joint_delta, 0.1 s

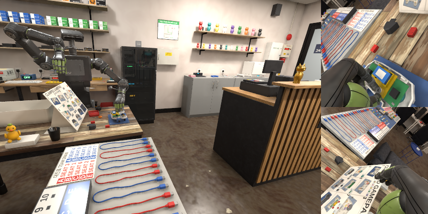R joints 142 24 -114 116 95 -69 88, 424 -44 1107, 0 0 -100, 100 0 0, 96, tips 15 -12 123, 21 106 124, 4 106 125, -13 107 122, -28 104 102. L joints 36 43 -27 83 59 -66 -14, 565 313 804, -1 1 -100, -89 46 2, 0, tips 13 -38 123, 16 -59 124, 7 -44 68, -10 -41 60, -21 -41 54. Torso joints 380. Base. Camera 1747 137 1244, -86 40 -32, 41 91 4

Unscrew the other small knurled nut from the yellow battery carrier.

R499501500499500500498500 L461476511588282461833500t504489496i501510497m500500497r500499497l500500498 B500500500
